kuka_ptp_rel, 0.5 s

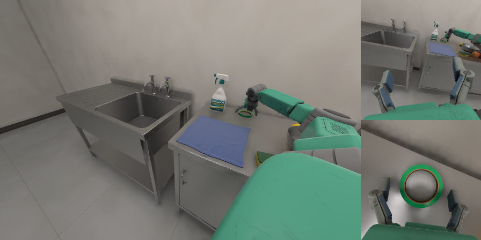R joints 139 102 48 68 63 69 37, 320 -941 155, 20 -42 -88, -90 -43 0, 114. L joints 143 43 22 129 77 -33 45, 438 114 351, 28 -94 -18, -87 -33 37, 116. Torso joints 303. Base. Head -45 32. Camera 105 -67 569, 61 -60 -53, -70 -71 0

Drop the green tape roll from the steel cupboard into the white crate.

R: PTP_REL {A1 -0.07, A2 -0.39, A3 -1.24, A4 -0.68, A5 0.70, A6 -1.09, A7 0.10}
R: GRIP(73.8)
